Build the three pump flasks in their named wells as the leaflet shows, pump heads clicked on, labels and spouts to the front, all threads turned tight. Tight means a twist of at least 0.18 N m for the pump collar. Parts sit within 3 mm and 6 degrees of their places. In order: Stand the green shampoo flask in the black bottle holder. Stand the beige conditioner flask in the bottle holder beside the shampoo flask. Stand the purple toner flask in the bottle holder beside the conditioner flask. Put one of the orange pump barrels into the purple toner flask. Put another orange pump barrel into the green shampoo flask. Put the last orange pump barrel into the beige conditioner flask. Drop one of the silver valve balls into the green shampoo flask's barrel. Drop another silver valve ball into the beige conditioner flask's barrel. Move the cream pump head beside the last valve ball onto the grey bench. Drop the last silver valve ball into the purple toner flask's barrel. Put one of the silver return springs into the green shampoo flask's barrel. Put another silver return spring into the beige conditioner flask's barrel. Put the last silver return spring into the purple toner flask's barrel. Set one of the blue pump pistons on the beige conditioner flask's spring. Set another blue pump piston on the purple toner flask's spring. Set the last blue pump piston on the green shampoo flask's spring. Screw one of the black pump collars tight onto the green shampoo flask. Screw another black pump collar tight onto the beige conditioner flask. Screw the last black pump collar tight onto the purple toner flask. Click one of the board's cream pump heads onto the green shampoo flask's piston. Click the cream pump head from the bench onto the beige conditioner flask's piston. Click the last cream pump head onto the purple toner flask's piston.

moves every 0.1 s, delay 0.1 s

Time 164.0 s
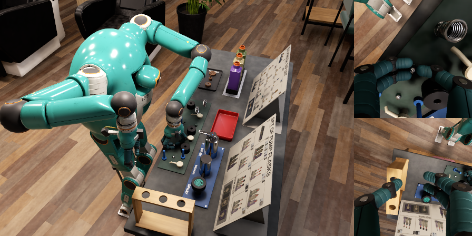C543 R466692409500600500504500600036t500473645i512526647m488526647e392641403 L500763484500600500594500534005t500514630i512493631m488492631e530678547

Lt500498499m500500499
Lt500497499i500500499m500501499
Li500501500
hold
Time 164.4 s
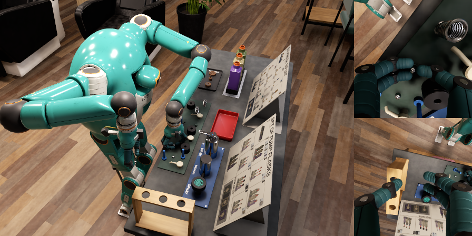C543 R467692409500600500504500600036t500473645i512526647m488526647e392641403 L500763484500600500594500534004t500513629i512493630m488492630e530678547

L500499500
L500498500
hold
L500498500
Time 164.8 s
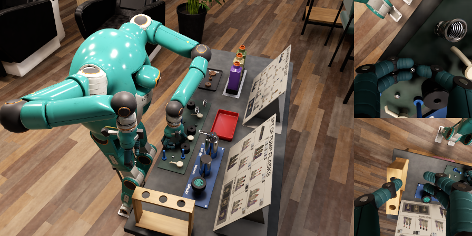C543 R467692409500600500504500600036t500473645i512526647m488526647e392641403 L500763484500600500594500534004t500513629i512493630m488492631e530678547

L500497500
hold
L500499500
hold
